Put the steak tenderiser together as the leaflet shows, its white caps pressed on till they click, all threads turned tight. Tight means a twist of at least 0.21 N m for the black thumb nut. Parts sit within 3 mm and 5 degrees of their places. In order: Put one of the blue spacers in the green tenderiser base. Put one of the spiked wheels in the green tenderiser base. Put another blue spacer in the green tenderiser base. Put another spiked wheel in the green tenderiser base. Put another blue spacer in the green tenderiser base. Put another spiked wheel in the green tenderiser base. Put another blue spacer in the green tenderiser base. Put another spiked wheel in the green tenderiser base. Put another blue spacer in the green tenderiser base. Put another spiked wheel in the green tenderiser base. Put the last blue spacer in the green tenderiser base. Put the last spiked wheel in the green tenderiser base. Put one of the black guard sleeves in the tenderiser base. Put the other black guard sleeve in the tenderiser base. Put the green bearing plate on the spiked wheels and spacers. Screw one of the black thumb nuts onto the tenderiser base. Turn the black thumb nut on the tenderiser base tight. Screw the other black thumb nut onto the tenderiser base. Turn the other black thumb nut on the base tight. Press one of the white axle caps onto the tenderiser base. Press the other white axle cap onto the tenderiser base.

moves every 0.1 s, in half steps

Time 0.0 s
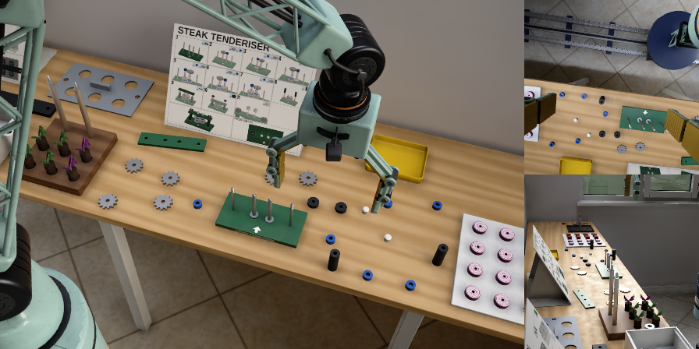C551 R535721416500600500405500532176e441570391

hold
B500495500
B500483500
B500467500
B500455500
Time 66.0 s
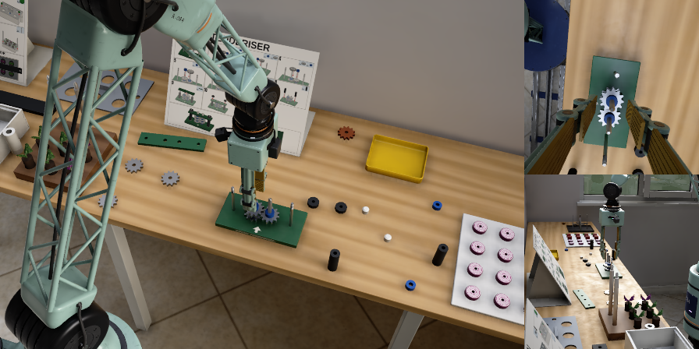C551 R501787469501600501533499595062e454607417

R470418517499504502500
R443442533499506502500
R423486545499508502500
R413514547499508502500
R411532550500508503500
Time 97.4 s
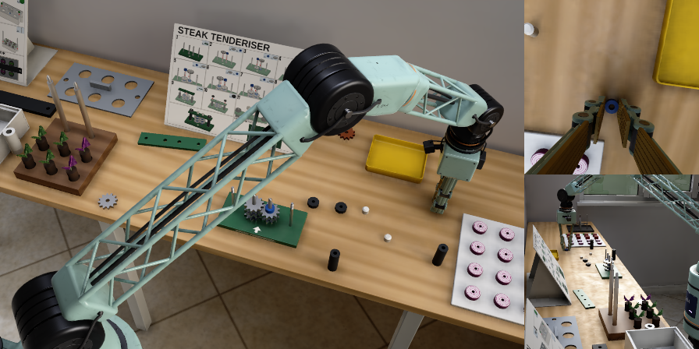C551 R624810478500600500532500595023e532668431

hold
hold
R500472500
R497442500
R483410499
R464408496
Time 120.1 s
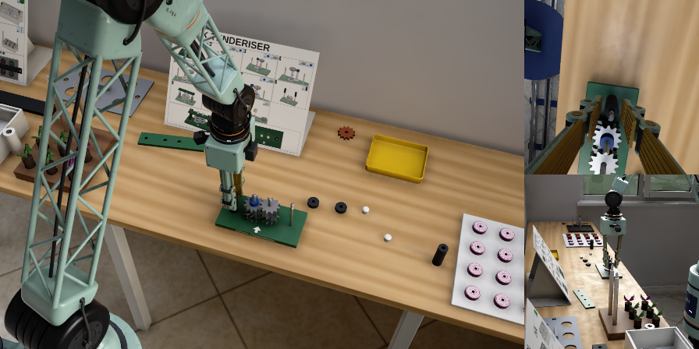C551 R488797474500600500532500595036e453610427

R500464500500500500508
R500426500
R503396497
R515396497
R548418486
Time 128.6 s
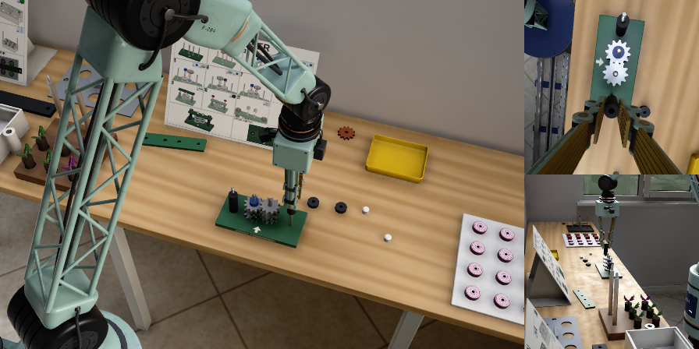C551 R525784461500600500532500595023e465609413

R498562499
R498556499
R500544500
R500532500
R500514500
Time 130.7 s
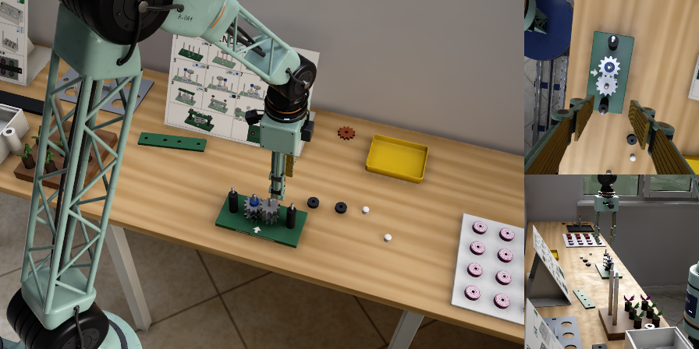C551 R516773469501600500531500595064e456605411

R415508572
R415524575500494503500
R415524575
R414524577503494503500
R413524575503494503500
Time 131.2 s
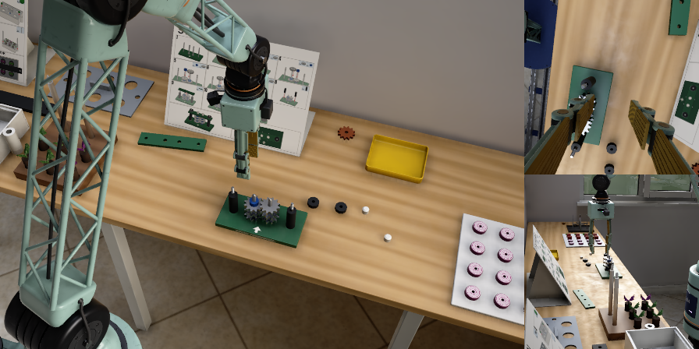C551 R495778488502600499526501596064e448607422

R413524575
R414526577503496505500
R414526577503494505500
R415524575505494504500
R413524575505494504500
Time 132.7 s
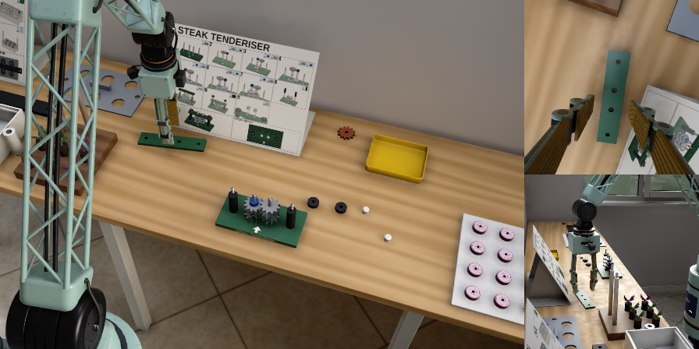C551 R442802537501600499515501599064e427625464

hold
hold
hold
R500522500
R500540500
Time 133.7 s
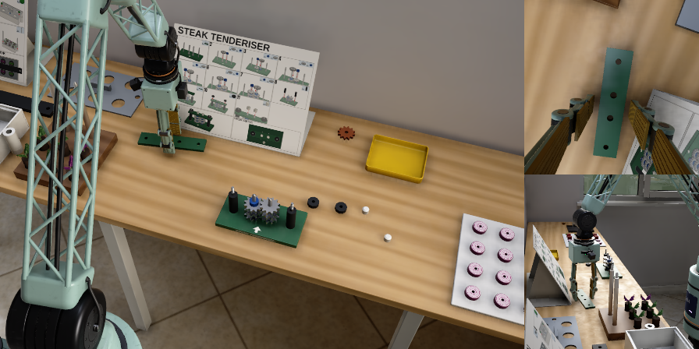C551 R441810537500600500515500599064e429630470

hold
R500500500500500500467
R500500500
hold
hold
hold
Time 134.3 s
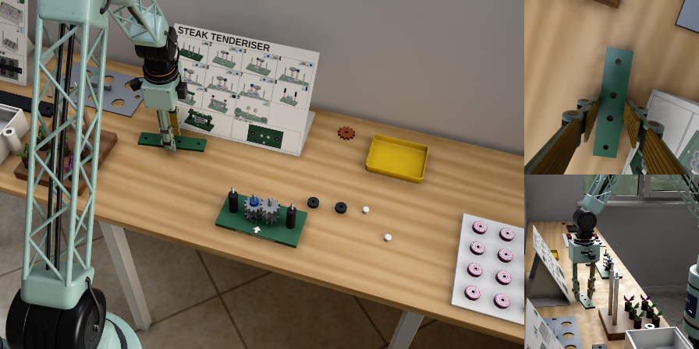C551 R441811537500600500515500599044e429630470

hold
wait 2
R500472500
R501442498
R509412489500502500500
R524408478
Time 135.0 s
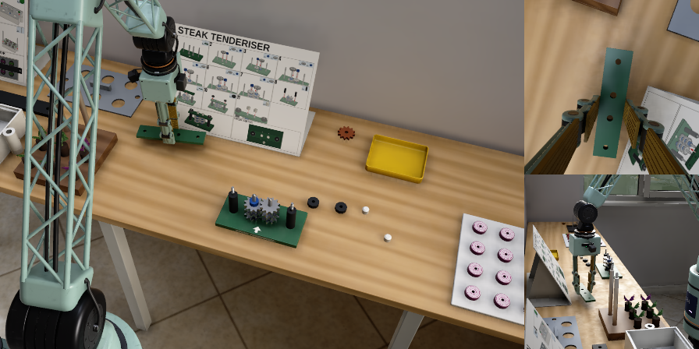C551 R442803537500600500515499599044e428624463

R542418457499504502500
R560440438499504502500
R570464426497506500500
R576478420497506500500
R577484418497506497500
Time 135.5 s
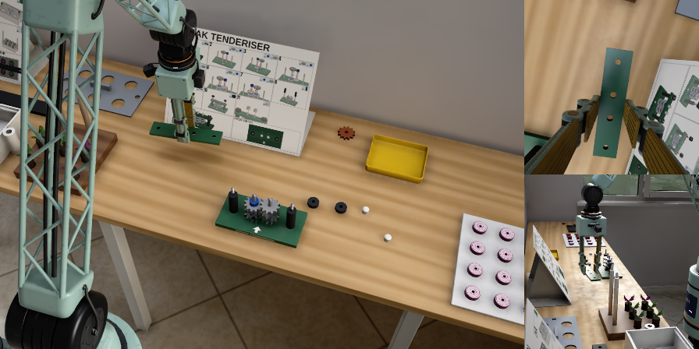C551 R457786521499600502519499598044e434614444

R577486418497506497500
R577484418497506497500
R577484418497506497500
R577484418497506497500
R577486418495506496500
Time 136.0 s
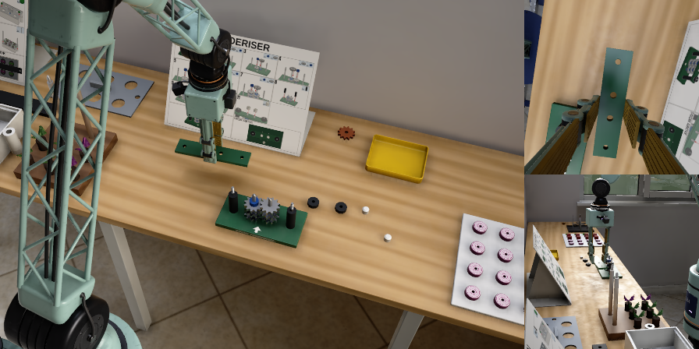C551 R476782499499600503524498597044e442608429

R578486420494506498500
R577486418494506498500
R577486418495506496500
R576486420495506496500
R569490428495506496500
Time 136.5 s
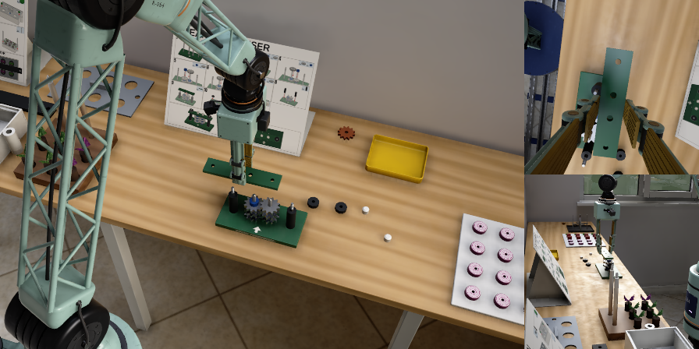C551 R496778478499600502529499596044e448605416

R561496437495506496500
R544506454
R530516468497502497500
R516514484
hold
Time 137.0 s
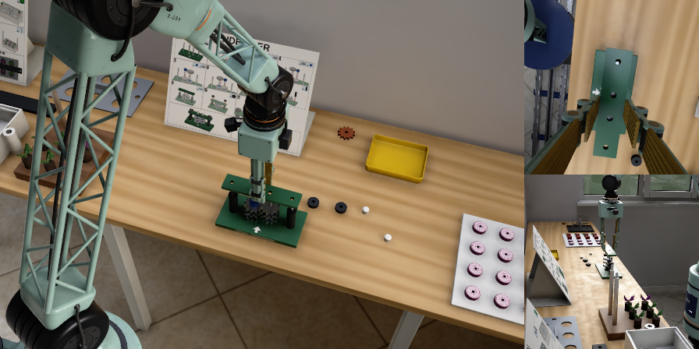C551 R506780467499600501532499595044e453605412

R499500502
hold
R500500500
hold
hold
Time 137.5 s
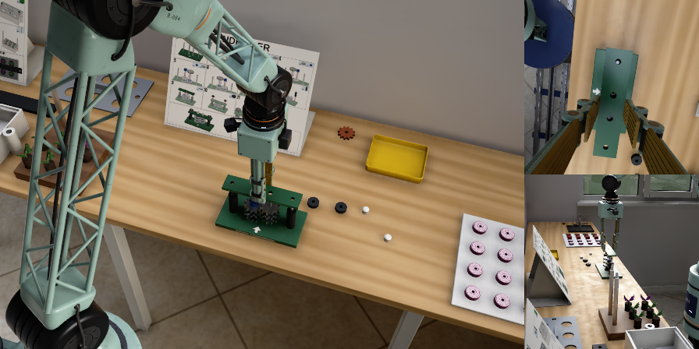C551 R506780467500600500532500595044e453605413

R501498498
hold
hold
hold
R500508500
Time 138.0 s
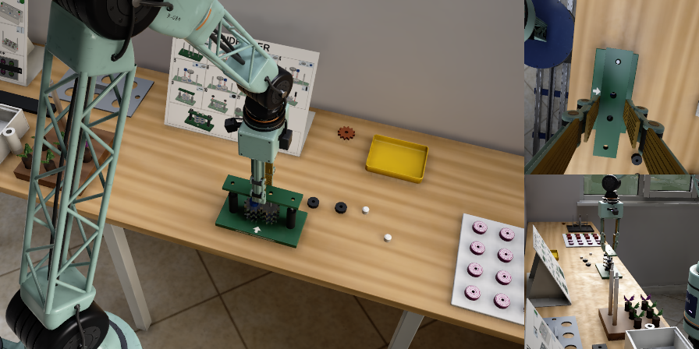C551 R506780467500600500532500595044e453605413

R500516500
R502522501
R500520500
R500524500
R500526500
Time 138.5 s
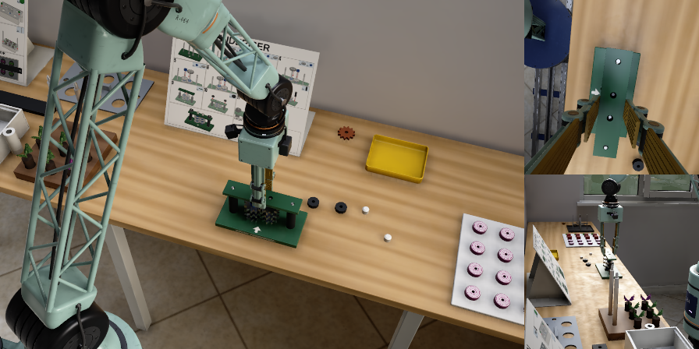C551 R506786467500600500532500595044e456607416

R500526500
R500520500
R500510500
R500502500
hold
hold
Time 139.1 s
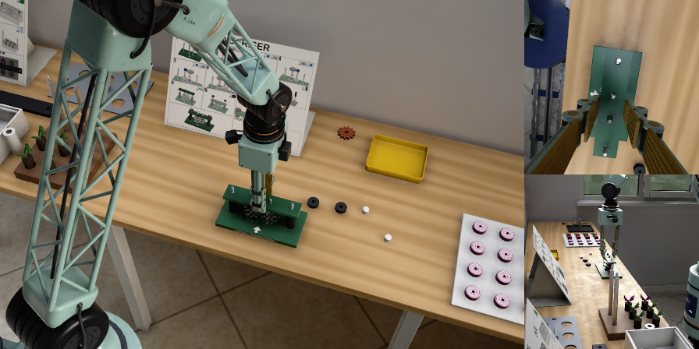C551 R506790467500600500532500595044e459609419

R500500500500500500512
hold
hold
hold
hold
hold
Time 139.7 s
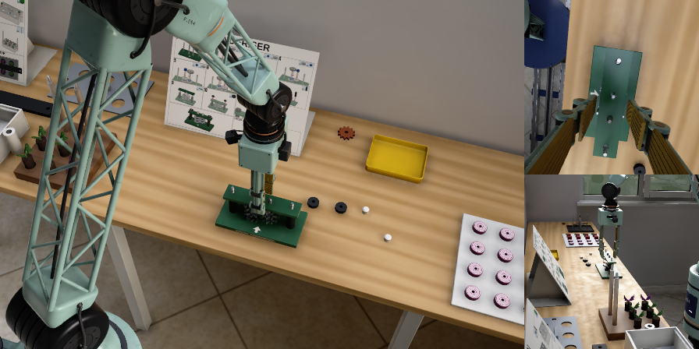C551 R506790467500600500532500595056e459609419

R500468500
R503438503500494500500
R512434513500472500500
R524462528500448500500
R530490536499436502500
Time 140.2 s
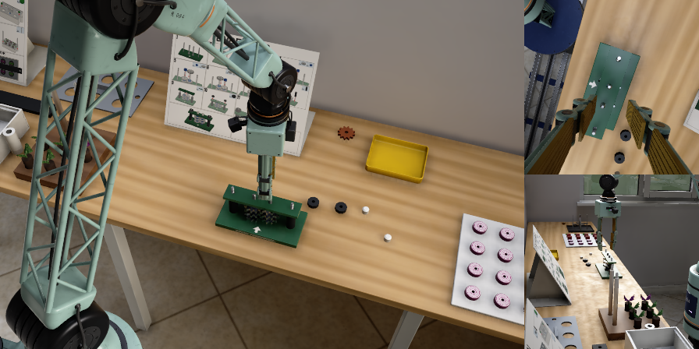C551 R509778471500600501508499600056e454606414

R531504537499432502500
R533518538500432500500
R534522534501432498500
R538524529501432498500
R542524525501434498500
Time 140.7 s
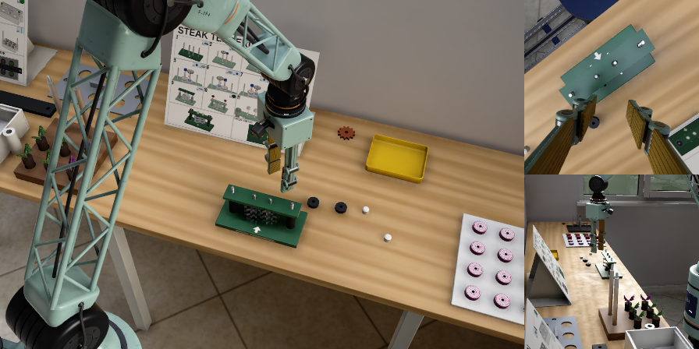C551 R519783480499600500448500586056e462611422

R544524519501434498500
R547524513501432498500
R549524507501432498500
R550522500503434497500
R548524496503434497500
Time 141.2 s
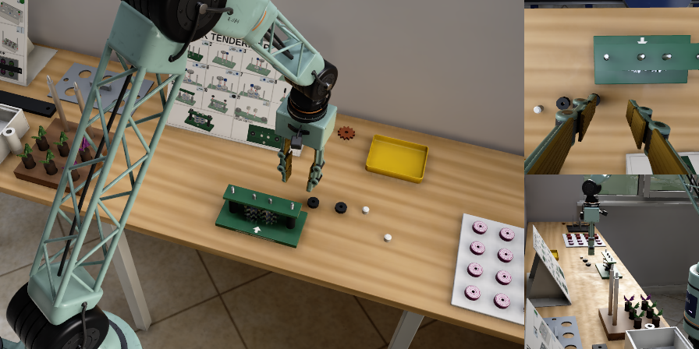C551 R531789482499600500409499541056e472617427

R548528493501434498500
R546540495501436498500
R539546494500444497500
R527548496501462496500
R513542498501482496500
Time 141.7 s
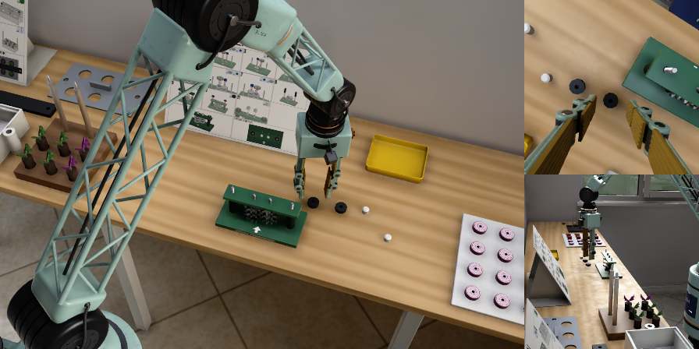C551 R540800480499600500400499495056e483624431

R503526500500494497500
hold
hold
hold
R500500500
hold
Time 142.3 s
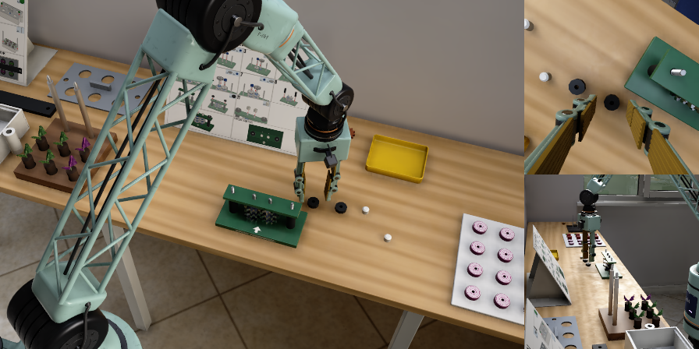C551 R541802480500600499400500493056e484626432

R500510500500500500495
R500530500
R500542500
R500538500
R500524500
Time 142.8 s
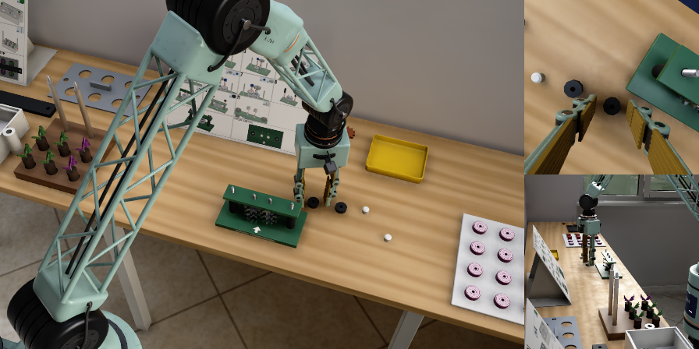C551 R541809480499600499400499493056e488629435

hold
hold
hold
hold
hold
R500500500501500498467
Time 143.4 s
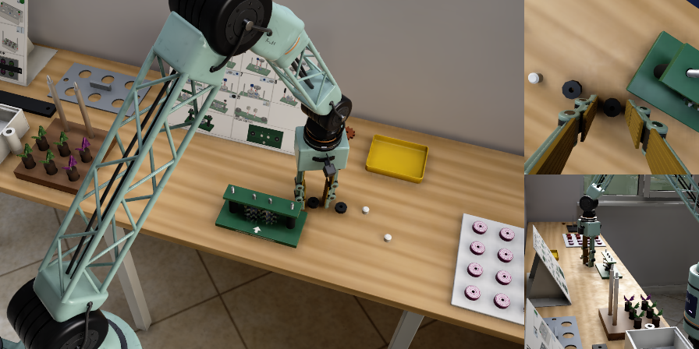C551 R541810480500600499400500493051e488630436

hold
hold
R500500500
hold
hold
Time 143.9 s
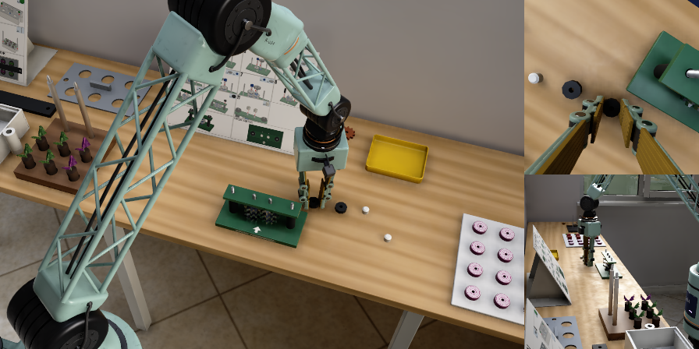C551 R541810480500600500400500493029e488630435

hold
hold
R500472500
R497440500500496500500
R485410503499482502500
R471406507499464502500
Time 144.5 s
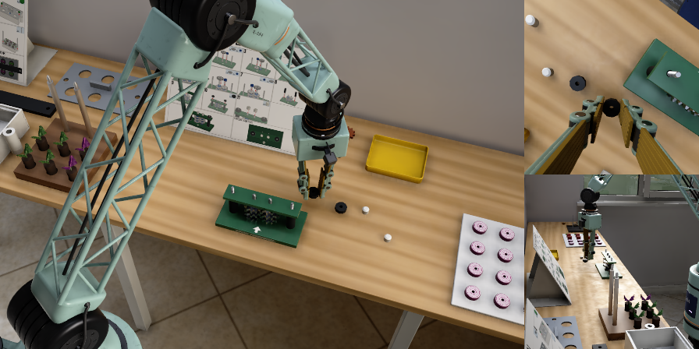C551 R539797481501600500401501485029e482624431

R453420510499446502500
R442442513499434502500
R435468515497428503500
R434478513497426503500
R434484510500424503500
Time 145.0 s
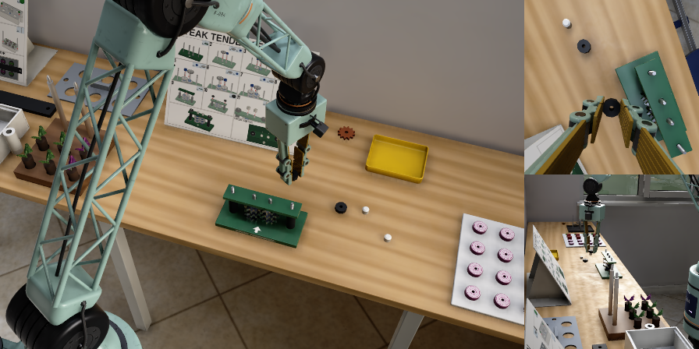C551 R524785484501600500428501431029e467615427

R434484504500426503500
R433484499500428503500
R434484491499428504500
R436484485499426504500
R437484481499426504500
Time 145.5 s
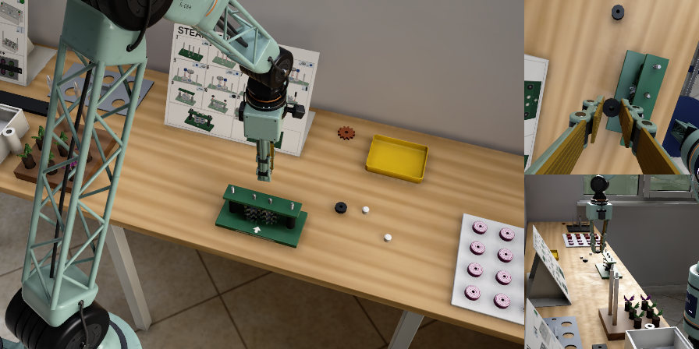C551 R507781483501600500486500401029e456609423

R438484474500428503500
R441484471500428503500
R442488469499428502500
R444494471497430503500
R451504474497440503500
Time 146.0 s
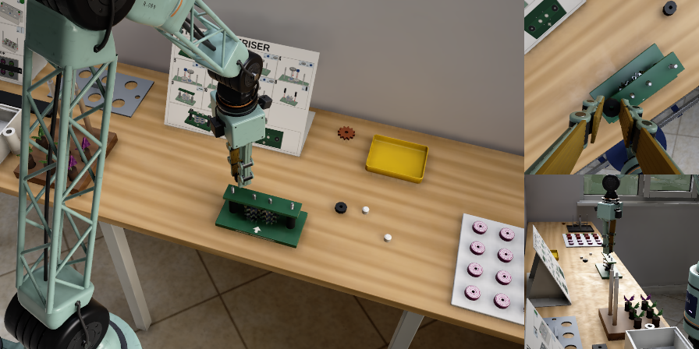C551 R493778476502600500544500410029e445604415

R463512479497454503500
R481512489497474503500
R494504495
R500500500500500503500
hold
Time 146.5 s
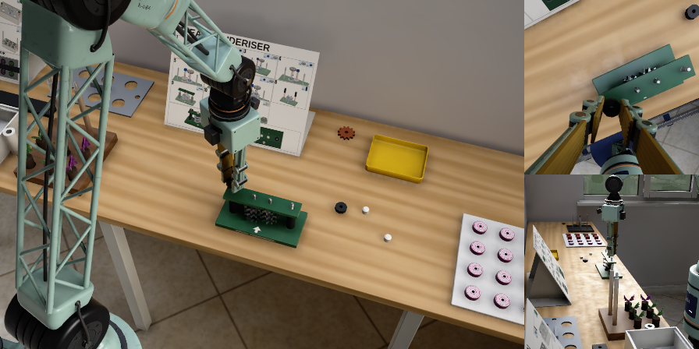C551 R488780474500600500562500422029e444603414

hold
hold
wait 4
R499508502
R499518502
R499524502
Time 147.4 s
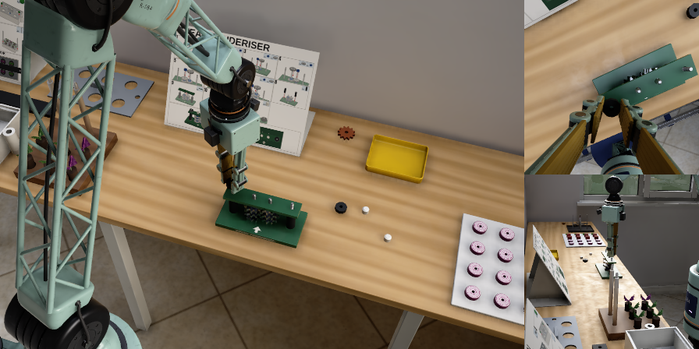C551 R487782474500600500562500422029e445604416

R500522500
R500518500
R500516500
R500510500
hold
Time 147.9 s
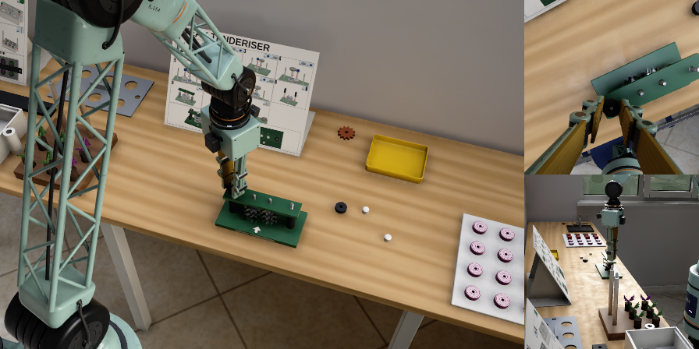C551 R488786474500600500562500422029e447605419

hold
hold
R499502502500534500500
R499502502500568500500
R499502502500584500500
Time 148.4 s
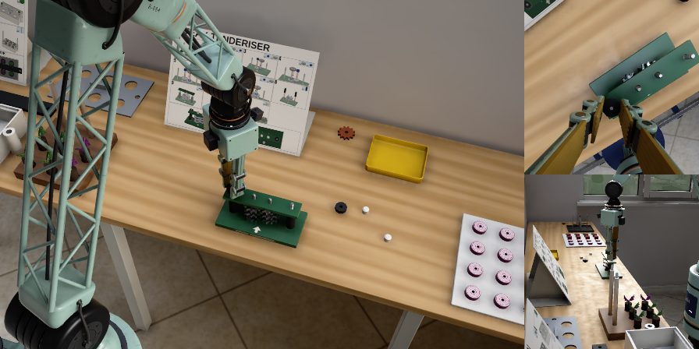C551 R488786474500600500542500409029e447605419

R499502502500586500500
R499502502500586500500
R499502502500586500500
R499502502500584500500
R499502502500586500500
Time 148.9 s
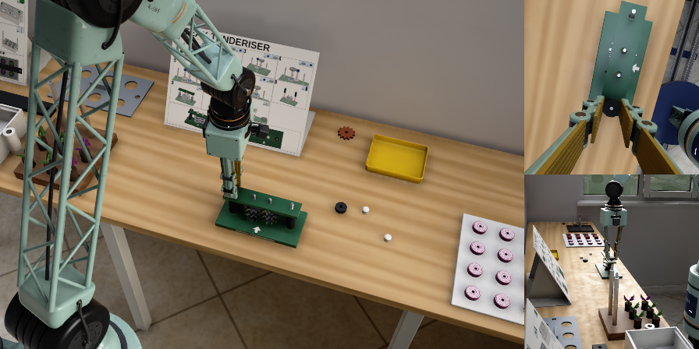C551 R488786474500600500468500405029e447605419

R499502502500586500500
R499502502500586500500
R499502502500586500500
R499502502500586500500
R500502503500586500500
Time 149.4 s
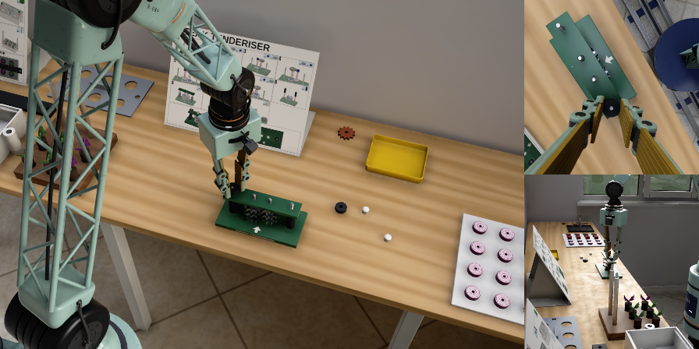C551 R488786473500600500411500454029e447605419

R500502503500584500500
R500502503500584500500
R500502503500586500500
R500502503500586500500
R500502503500586500500
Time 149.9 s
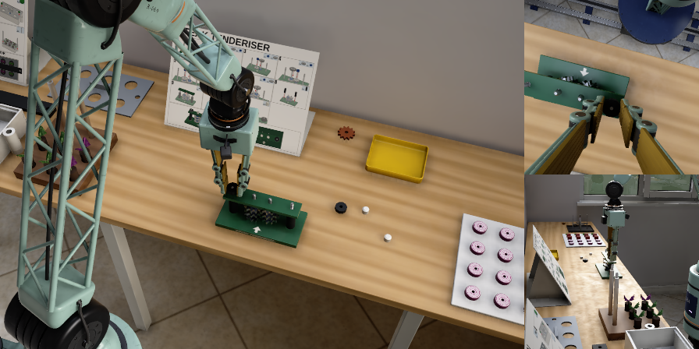C551 R487786473500600500402500521029e447605419

R500502503500586500500
R500502503500586500500
R500502503502586501500
R500502503502586501500
R502502501500584500500
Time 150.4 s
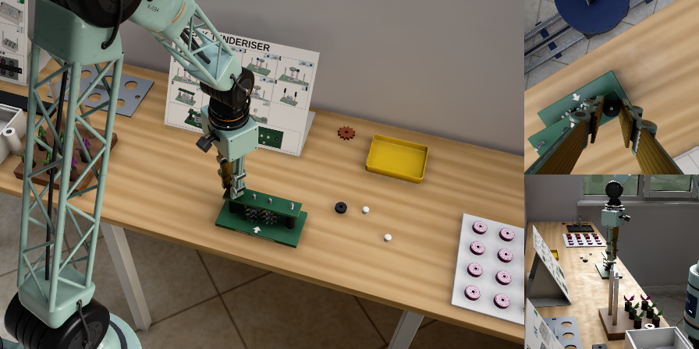C551 R487786474500600500451500587029e447605419

R502502501500584500500
R502502501500586500500
R502502501500586500500
R502502501500586500500
R502502501500586500500
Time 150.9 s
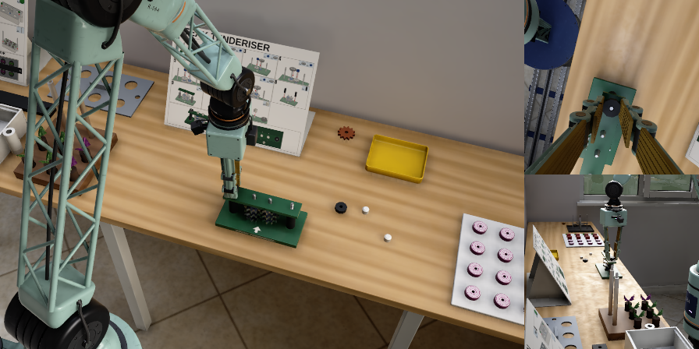C551 R487786474500600500526500597029e447605419

R502502501501586498500
R502502501501584498500
R502502501500584500500
R502502501500584500500
R500502500501586498500
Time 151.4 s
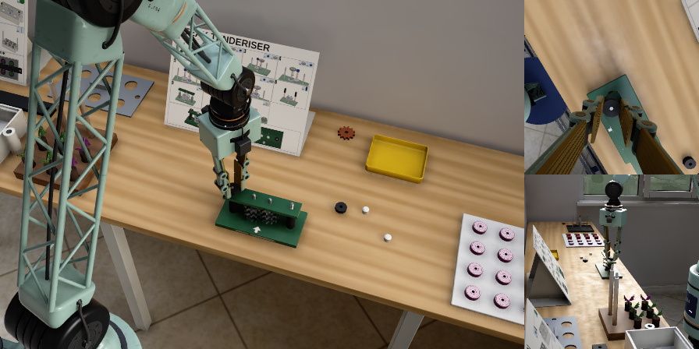C551 R487786474500600500585500552029e447605419

R500502500501586498500
R500502500500586500500
R500502500500584500500
R500502500500584500500
R500502500500566500500
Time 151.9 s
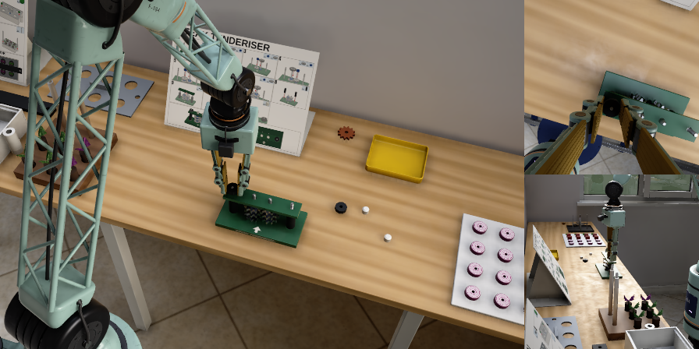C551 R487786474500600500597500477029e447605419

R500502500500534500500
hold
hold
R500502500500498500513
R500502500500492500500
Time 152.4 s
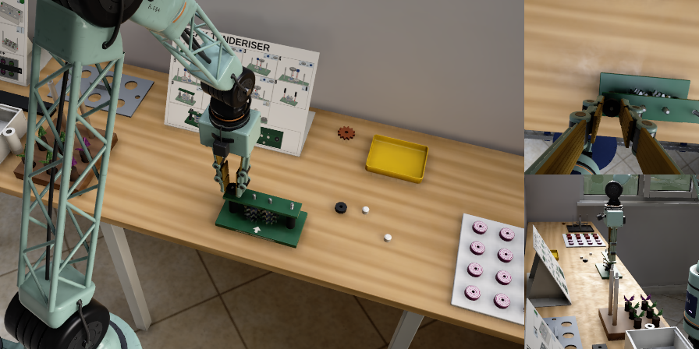C551 R488786474500600500593500463029e447605419

R500502500500462500500
R500502500500432500500
R498500499500418500500
R498498499500416500500
R500500500500416500500
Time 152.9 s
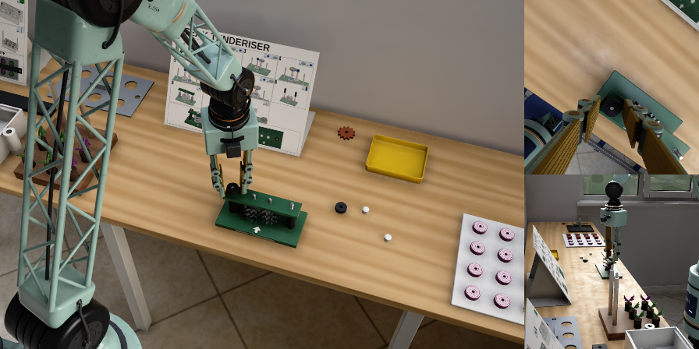C551 R487786474500600500597500525042e447605419

R500500500500416500500
R500500500500418500500
R500500500500418500500
R502500501500418500500
R500500500500418500500
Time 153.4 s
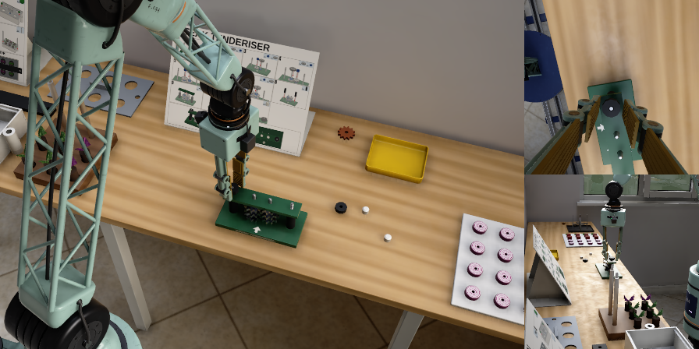C551 R487786474500600500554500584042e447605419

R500500500500418500500
R500500500500416500500
R500500500500416500500
R500500500500418500500
R500500500500418500500
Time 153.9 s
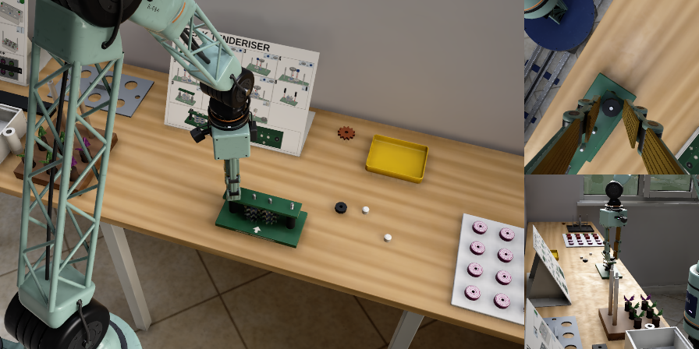C551 R487786474500600500481500598042e447605419

R500500500500418500500
R500500500500418500500
R500502500500418500500
R500500500500418500500
R500500500500416500500
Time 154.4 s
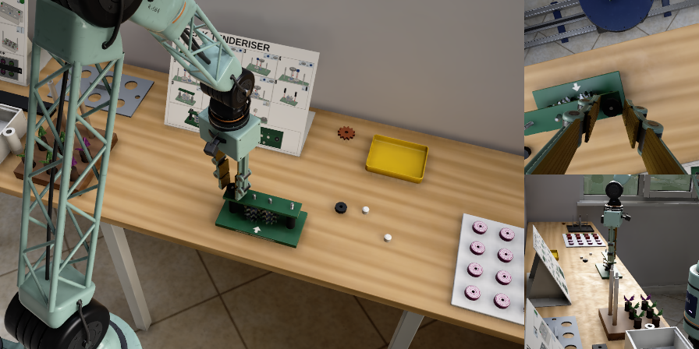C551 R487786474500600500419500559042e447605419

R500500500500416500500
R500500500500418500500
R500500500500418500500
R500500500500418500500
R500500500500416500500
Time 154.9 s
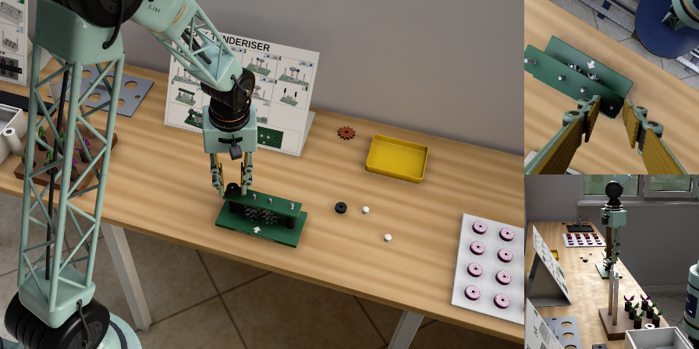C551 R487787474500600500401500487042e447605419

R500500500500418500500
R500500500500418500500
R500500500500418500500
R500500500500416500500
R500500500500418500500
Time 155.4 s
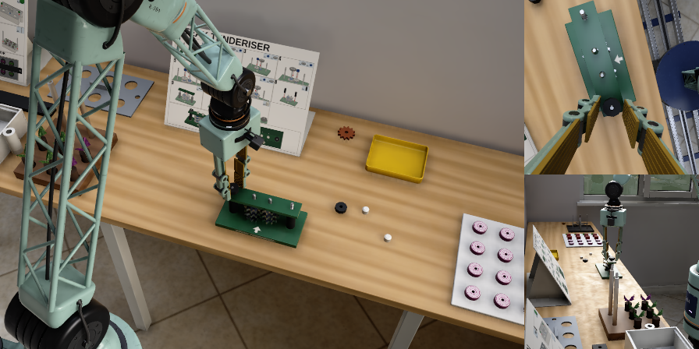C551 R487787474500600500437500422042e447605419

R500500500500418500500
R500500500500418500500
R500500500500418500500
R500500500500418500500
R500500500500416500500
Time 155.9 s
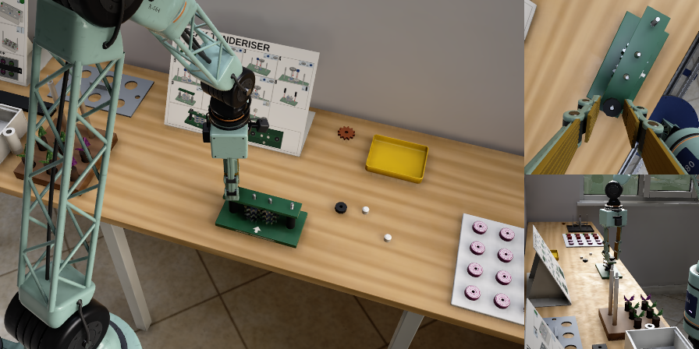C551 R487786474500600500507500400042e447605419

R500500500500418500500
R500500500500442500500
R500500500500474500500
R500500500
hold
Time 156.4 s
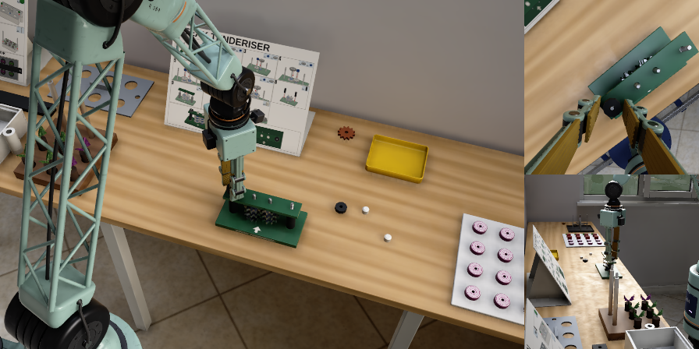C551 R487786474500600499540500408042e447606419

R500500500500502500460
R500500500500500500460
R500500500500500500460
R500500500500500500467
R500500500500502500500
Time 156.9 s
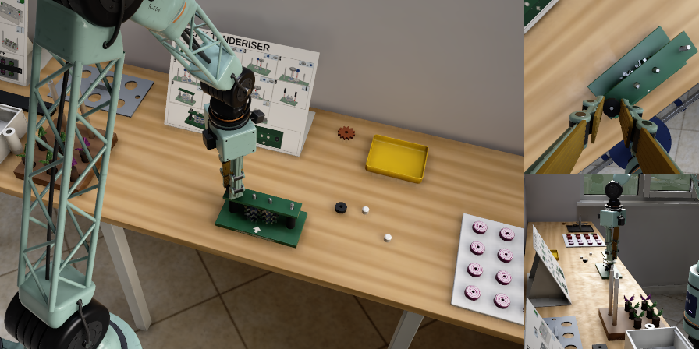C551 R487787474500600499540499408029e447606419

R500500500500524500500
R499500502501556498500
R499500502501578498500
R499500502500584500500
R500500500502584501500
